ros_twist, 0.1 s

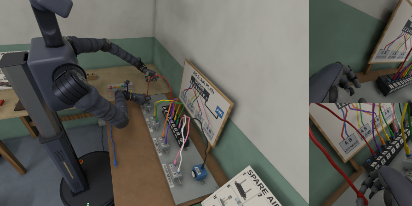R 542 77 96, 86 33 -38, 37 -93 1, 1, tips 17 35 106, 19 56 108, 7 45 62, -10 43 55, -22 42 50. L 622 180 145, -30 -82 -50, -92 39 -9, 11, tips 18 -28 106, 18 -65 108, 6 -43 74, -10 -41 66, -21 -39 59. Base. Camera 97 -815 843, 38 68 -63, 89 -46 4

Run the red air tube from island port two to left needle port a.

right_twist: {linear: {x: 0.001, y: 0.003, z: -0.028}, angular: {x: -0.03, y: 0.05, z: 0.00}}
right_gripper: {position: 0.000}
right_thumb: {thumb_x: 0.000, thumb_y: 0.000, thumb_z: 0.000}
right_index: {index_x: 0.000, index_y: 0.000, index_z: 0.000}
right_middle: {middle_x: 0.000, middle_y: 0.000, middle_z: 0.000}
right_ring: {ring_x: 0.000, ring_y: 0.000, ring_z: 0.000}
right_little: {little_x: 0.000, little_y: 0.000, little_z: 0.000}
left_twist: {linear: {x: 0.000, y: 0.000, z: 0.000}, angular: {x: 0.00, y: 0.00, z: 0.00}}
left_gripper: {position: 0.011}
left_thumb: {thumb_x: 0.000, thumb_y: 0.000, thumb_z: 0.000}
left_index: {index_x: 0.000, index_y: 0.000, index_z: 0.000}
left_middle: {middle_x: 0.000, middle_y: 0.000, middle_z: 0.000}
left_ring: {ring_x: 0.000, ring_y: 0.000, ring_z: 0.000}
left_little: {little_x: 0.000, little_y: 0.000, little_z: 0.000}
cmd_vel: {linear: {x: 0.000, y: 0.000}, angular: {z: 0.00}}
